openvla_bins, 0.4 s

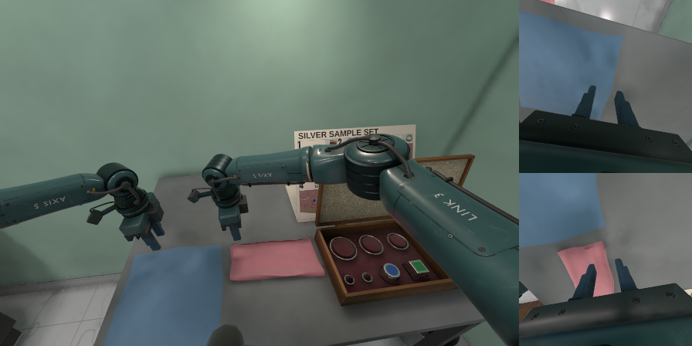R -65 159 597, 11 78 62, -13 -60 79, 35. L -275 178 573, 11 79 61, -13 -59 79, 35. Base. Head -8 37. Camera 568, 0 -80 -60

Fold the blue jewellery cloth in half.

83 139 129 127 115 142 81 84 139 128 126 116 143 81 128 128 128 128 128
